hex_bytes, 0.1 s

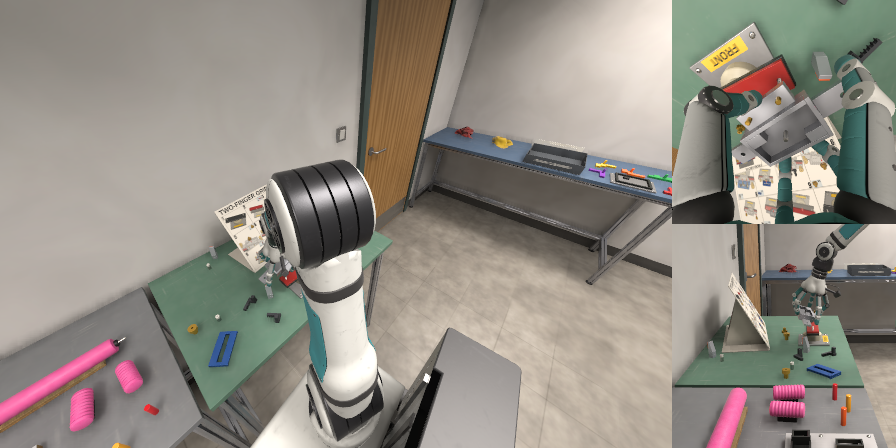R -204 624 562, -14 94 30, -81 -28 52, 79, tips 0 -53 147, 88 -29 145, 24 37 146, -25 37 146, -89 -29 145. Base. Camera 771, 0 63 78, 100 0 0

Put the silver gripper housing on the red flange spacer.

72D77A8308F7878884986800800800800800800800800800800800800800800800800800800
